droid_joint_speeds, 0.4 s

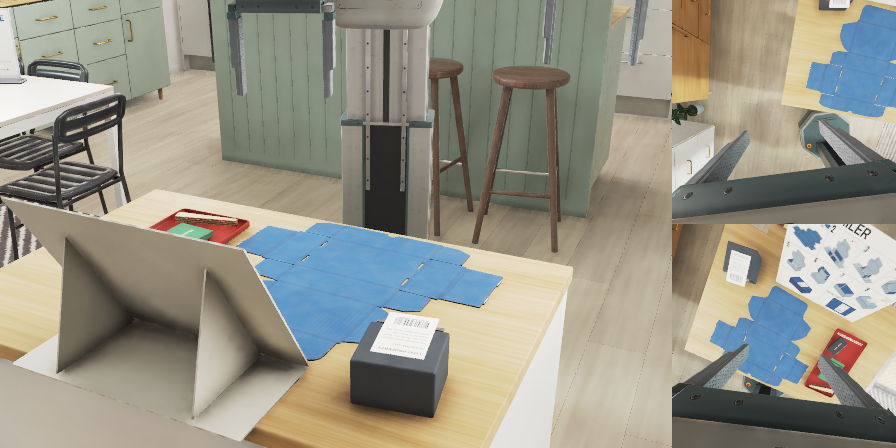R joints 89 20 -78 80 -93 101 -121, 686 -90 380, 0 0 -100, 0 -100 0, 128. L joints 99 69 -88 118 98 -98 49, 498 399 398, 0 0 -100, 0 -100 0, 128. Torso joints 884. Base. Camera 1872 184 674, -90 -15 -40, -16 99 -2

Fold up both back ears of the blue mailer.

[-0.05, 0.05, 0.07, 0.03, 0.06, -0.06, 0.16, 0.00, 0.00, -0.01, 0.00, 0.00, 0.00, 0.00, 0.01, 0.00, 0.000, 0.001, -0.001, 0.003]
